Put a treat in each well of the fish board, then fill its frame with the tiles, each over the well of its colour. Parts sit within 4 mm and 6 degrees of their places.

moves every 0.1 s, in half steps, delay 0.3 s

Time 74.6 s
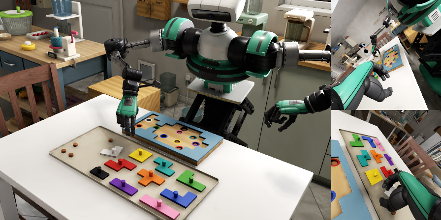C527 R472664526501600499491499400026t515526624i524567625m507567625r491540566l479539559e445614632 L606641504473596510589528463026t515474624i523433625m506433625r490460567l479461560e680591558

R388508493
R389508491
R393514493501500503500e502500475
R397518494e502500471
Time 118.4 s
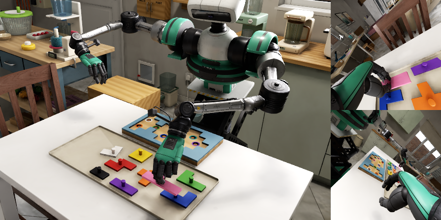C527 R431641598521596481570472434026t515526624i523567625m507567625r491540566l479539559e458591680 L505658458496600493541508591006t515464624i524442625m506442626r491459563l479461557e601612505

L515488617
L517492618e509500501
L517494618e502500501
L517498618502502497500e492504502
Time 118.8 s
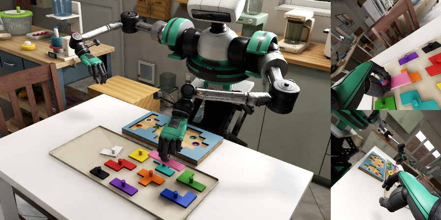C527 R431642598521596481570472434026t515526624i523567625m507567625r491540566l479539559e458591680 L508655478496600493542508590006t515464624i524442625m506442626r491459563l479461557e606612504

L516502620e482510503
L514502618e475510503
L514504618501502498500e466512504
L517508618499502497500e457516508
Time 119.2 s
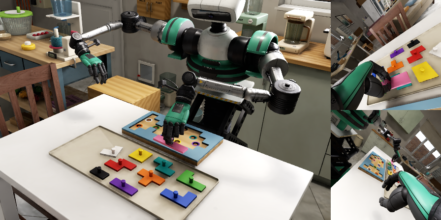C527 R431642598520596481570472434026t515526624i523567625m507567625r491540566l479539559e458591680 L512654502497600493543507590006t515464624i524442625m506442626r491459563l479461557e607613505

L517512618e448520511
L515514617e438508512
L515520614502502497500e429486511
L514526604e425468514
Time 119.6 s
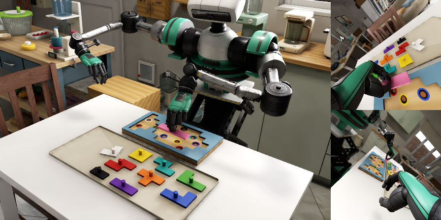C527 R431641598520596481570472434026t515526624i523567625m507567625r491540566l479539559e458591680 L516655526498600493544507590006t515464624i524442625m506442626r491459563l479461557e601616506

L511534579e439470513
L508538548e460478510
L505532522e477484507
L503520507e489486502
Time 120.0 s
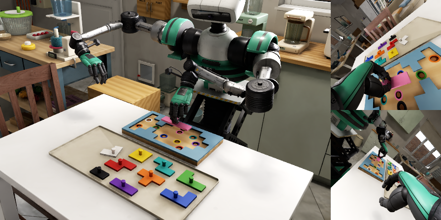C527 R431641598520596481570472434026t515526624i523567625m507567625r491540566l479539559e458591680 L519660548499600494545506589006t515464624i524442625m506442626r491459563l479461557e588614508

L500508500500500500500
hold
hold
hold
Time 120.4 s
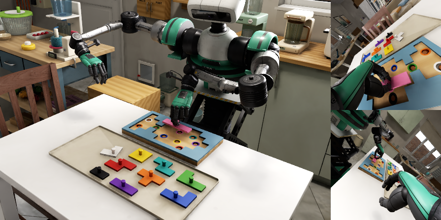C527 R431642598520596481570472434026t515526624i523567625m507567625r491540566l479539559e458591680 L519666552499600494544506589006t515464624i524442625m506442626r491459563l479461557e582610510

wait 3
L502504501500496500500e493496503
L502508501500494500500e488490504
L500512500497494501500e486486503
L500514500e491490503
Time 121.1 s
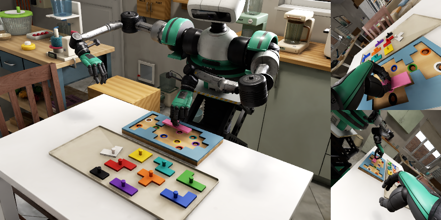C527 R431642598520596481570472434026t515526624i523567625m507567625r491540566l479539559e458591680 L519666552499600494544506589006t515464624i524442625m506442626r491459563l479461557e582610510

L500514500e492488502
L502514501e493488500
L501512503e492486502
L498508503t500498500e491486503
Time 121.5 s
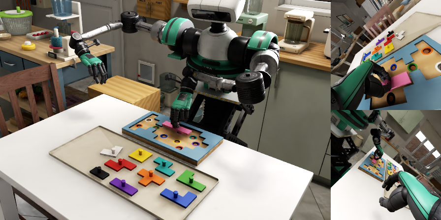C527 R431641598520596481570472434026t515526624i523567625m507567625r491540566l479539559e458591680 L519669552499600492541507591006t515464624i524442625m506442626r491459563l479461557e579607510

L498506503500498500500t500499500i500501500m500501500e491492503
L501506503500496500500t500501500i500499500m500499500
L500502500500496500500i500498500m500498500
Lt500502500i500497500m500498500
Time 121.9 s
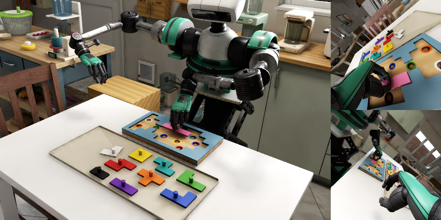C527 R431642598520596481570472434026t515526624i523567625m507567625r491540566l479539559e458591680 L519671553499600493541507591007t515464625i524442625m506442626r491459563l479461557e577605511

Lt500503500i500497500m500497500
Lt500506500i500495500m500494500
Lt500509500i500493500m500492500r500500502l500500501
Lt500506500l500500502
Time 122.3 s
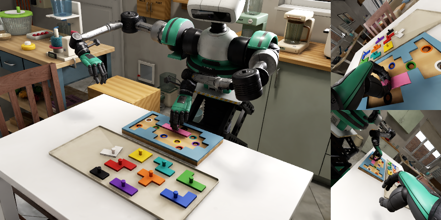C527 R431642598520596481570472434026t515526624i523567625m507567625r491540566l479539559e458591680 L519671552499600493539507592010t515466625i524440625m507440626r491459563l479461557e577605511

hold
Lr500501501
L502498501
L500486500m500501500
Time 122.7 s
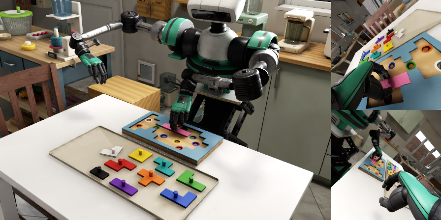C527 R431642598520596481570472434026t515526624i523567625m507567625r491540566l479539559e458591680 L519671552499600493539507592026t515474625i524433625m507432626r491459565l479461559e577605511

L498474499
L492462495
L479456484
L455462466e504474498
L431472451502502501500e500476500
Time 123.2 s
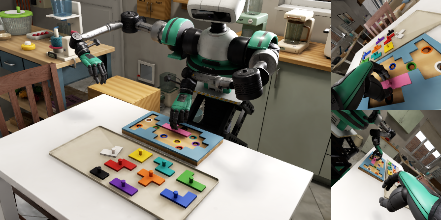C527 R431642598520596481570472434026t515526624i523567625m507567625r491540566l479539559e458591680 L519669553499600493540507592026t515474625i524432625m507433626r491460566l479461559e577604511

L415480441502504501500e494480501
L410488437501506503500e490490505
L406492435e482494510
L406494435501504503500e478498512
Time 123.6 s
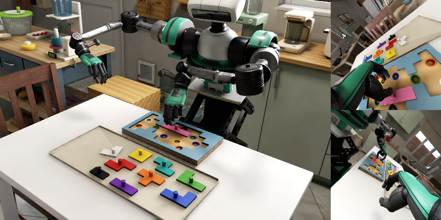C527 R431641598520596481570472434026t515526624i523567625m507567625r491540566l479539559e458591680 L511662546499600493540507591026t515474625i524432625m507433626r491460566l479461559e577600511

L408500436501504503500e471504515
L409502435500504504500e469506518
L407506433500504504500e463510524
L408510436500506504500e457514530
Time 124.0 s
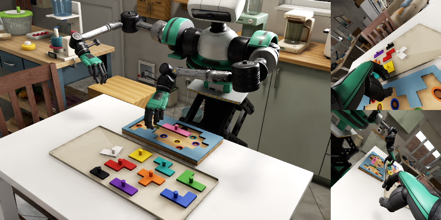C527 R431642598520596481570472434026t515526624i523567625m507567625r491540566l479539559e458591680 L492660534499600494543506590026t515474625i524432625m507433626r491460566l479461559e574598513

L408516439e453524536
L415520441501504503500e451542542
L434526455e460552541
L457532470e473548535
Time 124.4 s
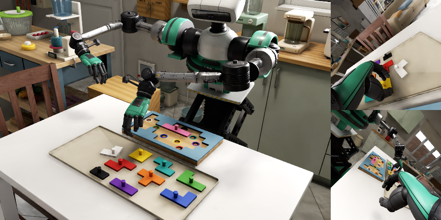C527 R431642598520596481570472434026t515526624i523567625m507567625r491540566l479539559e458591680 L470661519497600495546506589026t515474625i524432625m507433626r491460566l479461559e563601520

L478528486
L492518495
L498510499
hold
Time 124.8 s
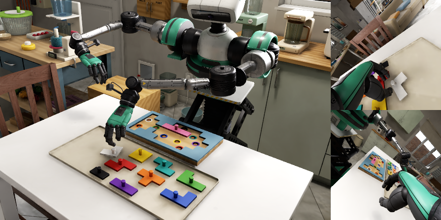C527 R431642598520596481570472434026t515526624i523567625m507567625r491540566l479539559e458591680 L459666511497600496547505588026t515474625i524432625m507433626r491460566l479461559e557609526

hold
hold
hold
L500508500499502502500
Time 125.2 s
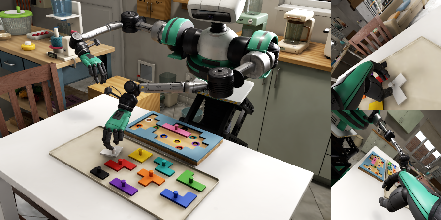C527 R431642598520596481570472434026t515526624i523567625m507567625r491540566l479539559e458591680 L457668510496600495547506588026t515474625i524432625m507433626r491460566l479461559e556611527

L500516500t500496500i500503500m500504500
L500524500t500494500i500505500m500506500e502522504
L500526500502500501500t500494500i500505500m500506500e501522506
L500522500t500494500i499506500m500506500
L500512500t500495500i499506500m500506500
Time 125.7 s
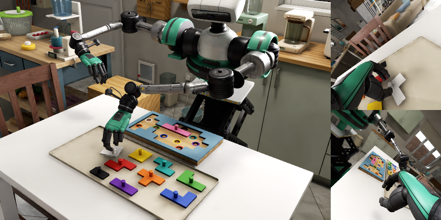C527 R431642598520596481570472434026t515526624i523567625m507567625r491540566l479539559e458591680 L457670510495600495547507588025t515473625i524433625m507434626r491460566l479461559e557612527

Lt500494500i500506500m500506500
Lt500494499i500506499m500507499
Lt500497499i500502500m500502499
Lt500496498i499501499r499500499l500500499
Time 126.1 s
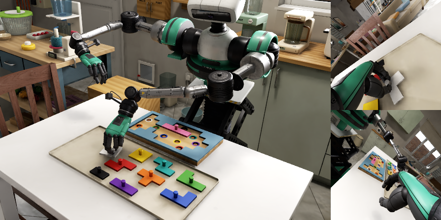C527 R431641598520596481570472434026t515526624i523567625m507567625r491540566l479539559e458591680 L457674510495600495547506588010t515466625i524440626m507442626r491460566l479461559e557615528

Lr499499498l500500498
hold
Lr500500498
hold
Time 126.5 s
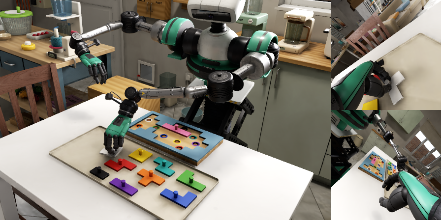C527 R431642598520596481570472434026t515526624i523567625m507567625r491540566l479539559e458591680 L457674510495600495547506588006t515464625i524442626m507444626r490460565l479461559e557615528

hold
L502486501
L501470503
L503448509
L510434518500504500500
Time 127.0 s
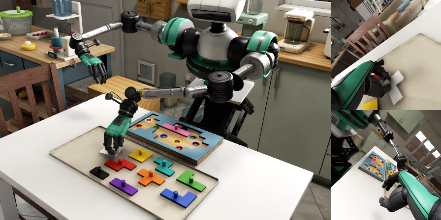C527 R431642598520596481570472434026t515526624i523567625m507567625r491540566l479539559e458591680 L457674510495600495547507588006t515464624i524442625m507444626r490460563l479461557e557615528

L520434539500524500500
L529448559499548497500e550474451
L534462569499562497500e558478450
L536474573499570497500e557486456
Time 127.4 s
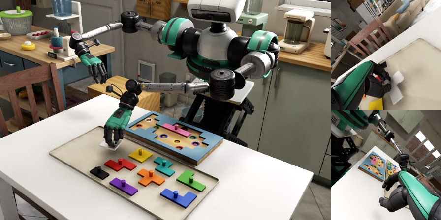C527 R431642598520596481570472434026t515526624i523567625m507567625r491540566l479539559e458591680 L458663513494600495550507587006t515464624i524442625m507444626r490460563l479461557e560610524

L536482573501572498500e555494462
L536486573501572498500e550496470
L536490573501572498500e544498476
L537494576499574497500e535500482
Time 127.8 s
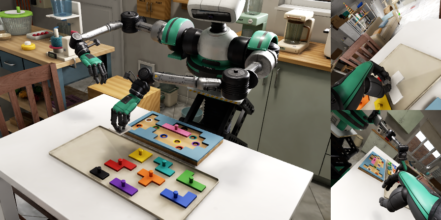C527 R431642598521596481570472434026t515526624i523567625m507567625r491540566l479539559e458591680 L464656525494600496578507562006t515464624i524442625m507444626r490460563l479461557e569607516

L537498576498574499500e530502486
L536500578500574500500e523504491
L537504576500572500500e516506494
L535506575500572500500
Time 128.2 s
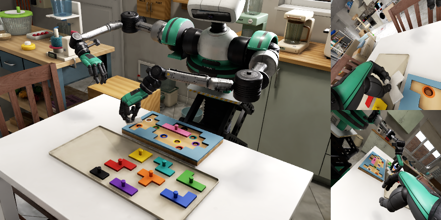C527 R431642598520596481570472434026t515526624i523567625m507567625r491540566l479539559e458591680 L472654540494600498598506516006t515464624i524442625m507444626r490460563l479461557e578606511

L535508575500572500500
L535514575500572500500
L537522576500566500500
L535530572502554501500
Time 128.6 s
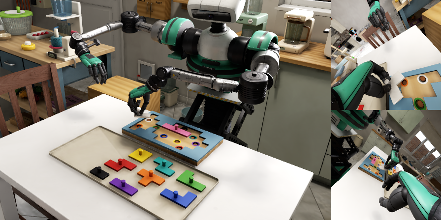C527 R431642598520596481570472434026t515526624i523567625m507567625r491540566l479539559e458591680 L480655555493600499594506466006t515464624i524442625m507444626r490460563l479461557e581607510

L527538555502532501500
L516540531500514500500e494516506
L506532513
L502518504
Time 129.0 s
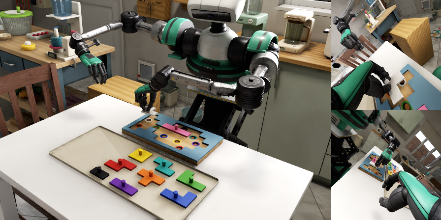C527 R431642598520596481570472434026t515526624i523567625m507567625r491540566l479539559e458591680 L488660572493600502567506426006t515464624i524442625m507444626r490460563l479461557e579614512

L502508501
L500502500
hold
hold
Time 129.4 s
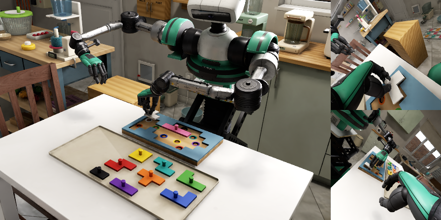C527 R431642598520596481570472434026t515526624i523567625m507567625r491540566l479539559e458591680 L489666574493600501565506424006t515464624i524442625m507444626r490460563l479461557e579616512

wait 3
L500500500503496499500
L498500499504490498500t501497499i500503499m500502498l500499499
L499502497504488498500
L499506497504488500500
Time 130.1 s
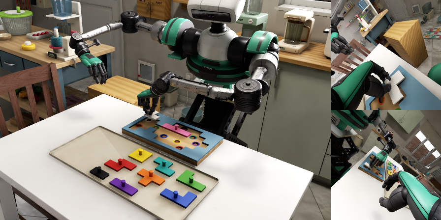C527 R431642598520596481570472434026t515526624i523567625m507567625r491540566l479539559e458591680 L489666574493600502565506424006t515464624i524442625m507444626r490460563l479461557e579616512

L499510497504492500500
L499512497503496499500
L500514500
L500514500
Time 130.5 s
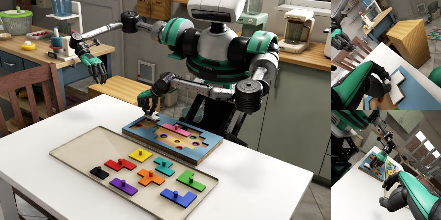C527 R431642598520596481570472434026t515526624i523567625m507567625r491540566l479539559e458591680 L488666574494600504570507429006t515465624i524442625m507445625r490460563l478460556e580616512

L502512501
L502510501500498500500t500498499i499502499m500501500
L502508501t500499500i500501500
L502504501500496500500t500501500i500499500m500499500
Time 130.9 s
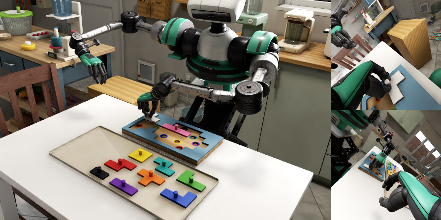C527 R431642598520596481570472434026t515526624i523567625m507567625r491540566l479539559e458591680 L488669574494600505572508431006t515465624i524442625m507445625r490460563l478460556e580618512

Lt500501500i500498500m500498500
Lt500502500i500498500m500498500
L500500500t500503500i500497500m500497500
Lt500506500i500494500m500493500r500500501l500500501
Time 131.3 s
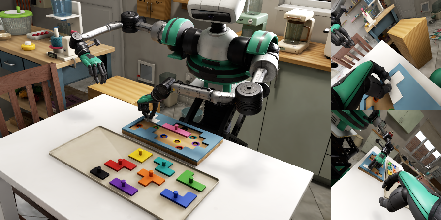C527 R431642598520596481570472434026t515526624i523567625m507567625r491540566l479539559e458591680 L489671574494600505573508432008t515466624i524442625m507444625r490460563l478460556e580619512

Lt500506500i500493500m500491500r500500502
Ll500500502
Lr500500502
Lt500501500
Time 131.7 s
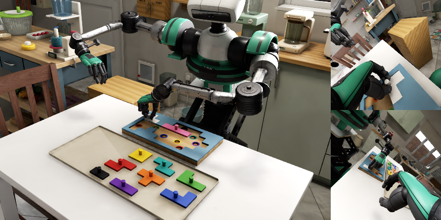C527 R431642598520596481570472434026t515526624i523567625m507567625r491540566l479539559e458591680 L489671574494600505573508432018t515470624i524437625m507438625r490460563l478460557e580619512

L500496500r500500501l501500501
L500486500r500500501
L501472498
L505464489500498500500l500501501
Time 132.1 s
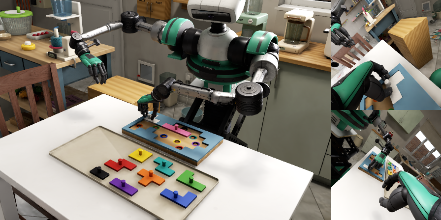C527 R431642598520596481570472434026t515526624i523567625m507567625r491540566l479539559e458591680 L489671574494600505573508432025t515473624i524433625m507433625r490460565l478460559e580619512

L509462475500494500500e519474486
L522466447500476500500
L533474419500458500500
L542484401498444499500
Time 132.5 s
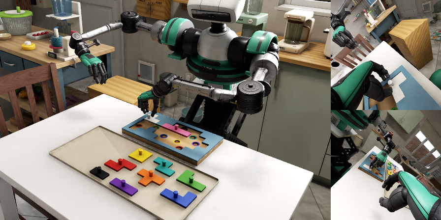C527 R431642598520596481570472434026t515526624i523567625m507567625r491540566l479539559e458591680 L489666573494600505574508433025t515473624i524433625m507433625r490460566l479461560e581617511

L543488397499436497500
L543490397501434498500
L541492396501434498500
L542496394501434498500
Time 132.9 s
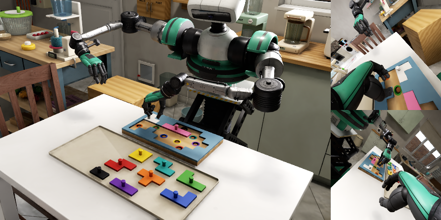C527 R431642598520596481570472434026t515526624i523567625m507567625r491540566l479539559e458591680 L497661553493600502593507464025t515473624i524433625m507433625r490460566l478461560e598611505

L542498394498434499500e562494499
L544500395498434499500e553494503
L543500397498434499500e544496505
L541500396501434498500e536500504
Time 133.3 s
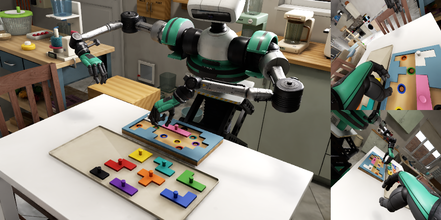C527 R431642598520596481570472434026t515526624i523567625m507567625r491540566l479539559e458591680 L505660531493600500599507511025t515473624i524433625m507433625r490460566l478461560e613611504

L541504396501434498500e527500503
L542506394501434498500e519502503
L542506394498434499500e512500503
L543508397498434499500
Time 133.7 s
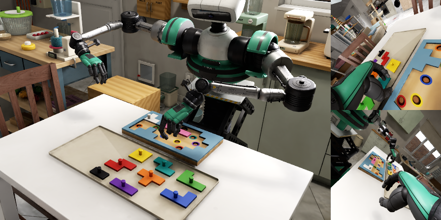C527 R431642598520596481570472434026t515526624i523567625m507567625r491540566l479539559e458591680 L514660510493600498584507554025t515473624i524433625m507433625r490460566l478461560e622610505

L543510397498434499500
L540516397500436500500
L537520402500442500500
L531524422501460498500
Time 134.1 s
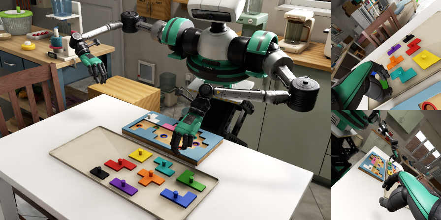C527 R431641598520596481570472434026t515526624i523567625m507567625r491540566l479539559e458591680 L523661488495600495550507586025t515473624i524433625m507433625r490460566l478461560e623611506

L523526446499478497500e494502498
L511522472498492499500
L504516491
hold
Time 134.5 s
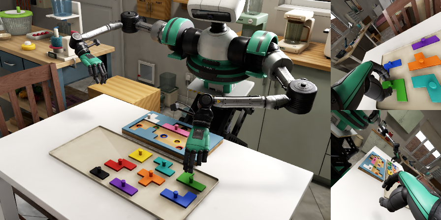C527 R431642598520596481570472434026t515526624i523567625m507567625r491540566l479539559e458591680 L529665472497600495523506597025t515473624i524433625m507433625r490460566l478461560e622613506

hold
hold
hold
L500500500
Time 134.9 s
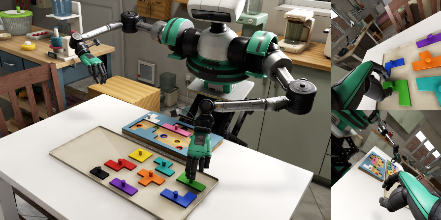C527 R431642598520596481570472434026t515526624i523567625m507567625r491540566l479539559e458591680 L530668470497600494521507598025t515473624i524433625m507433625r490460566l478461560e622613506

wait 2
L500508500
L498518499t500497500i500503500m499502500
L498526499t500495500i500505500m499505500
L499526502
L500520500t500496500i500505500m500505500
L500512500t500496500i500505500m500505500
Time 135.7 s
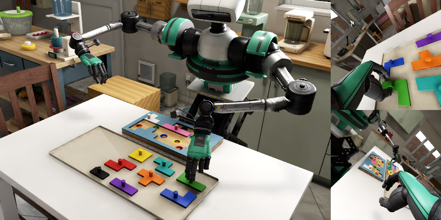C527 R431642598520596481570472434026t515526624i523567625m507567625r491540566l479539559e458591680 L529670470497600494521507598024t515473624i524434625m507433625r490460566l478461560e621614506

L500506500t500496500i500505500m500505500
Lt500496500i499505500m500505500
Lt500496500i499505500m500505500
Lt500501500i500506500m501500500
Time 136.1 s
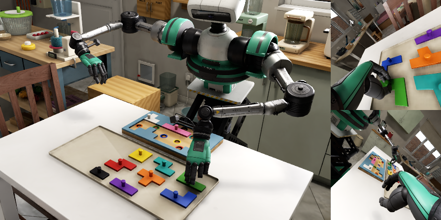C527 R431642598520596481570472434026t515526624i523567625m507567625r491540566l479539559e458591680 L529674469497600494521507598012t515467624i524440625m506440625r490460566l478461560e621616506

Lt500497499i500501499m500501499r500500499l500500499
Lr500500498l501500498
Lr500500497
Ll500499498
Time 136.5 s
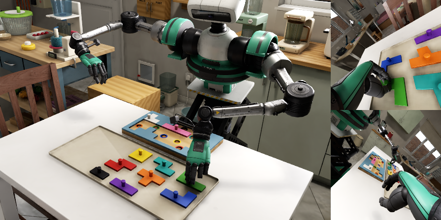C527 R431642598520596481570472434026t515526624i523567625m507567625r491540566l479539559e458591680 L529674470497600494521507598007t515466625i524446626m506443626r490460566l478461560e621616506

hold
hold
L500484500
L499468502
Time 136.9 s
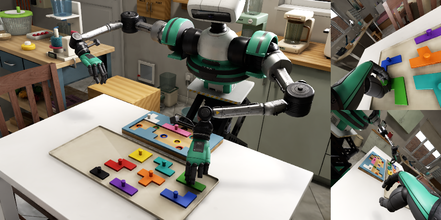C527 R431642598520596481570472434026t515526624i523567625m507567625r491540566l479539559e458591680 L529674470497600494521507598006t515465624i524444625m506443625r490460564l479461558e621616506

L495446511499502502500
L491434525500508500500e505472496
L484436544500530500500
L478452560501554498500
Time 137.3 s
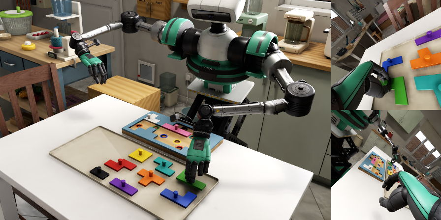C527 R431642598520596481570472434026t515526624i523567625m507567625r491540566l479539559e458591680 L529670470497600494521507598006t515465624i524444625m506443625r490460563l478460557e621614506

L477470566501568498500
L476476563500574500500
L476484563500576500500e527486506
L476486563500576500500e519484503
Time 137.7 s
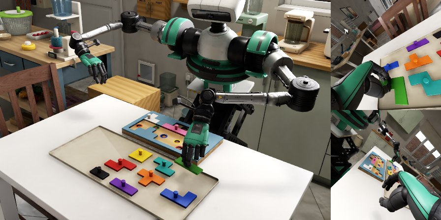C527 R431642598520596481570472434026t515526624i523567625m507567625r491540566l479539559e458591680 L526660478496600494540507591006t515465624i524444625m506443625r490460563l478460557e624610506

L478488564500576500500
L477490566502576501500
L475490565502576501500
L475492565502576501500
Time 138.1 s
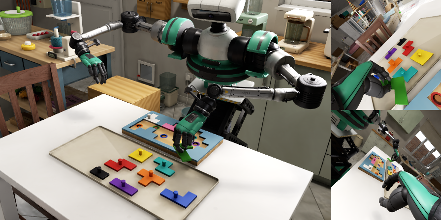C527 R431641598520596481570472434026t515526624i523567625m507567625r491540566l479539559e458591680 L521656491495600496581507559006t515465624i524444625m506443625r490460563l478460557e629608507

L475496565500576500500
L474498566500576500500
L474498566500576500500e449508491
L475498565500576500500e443510492
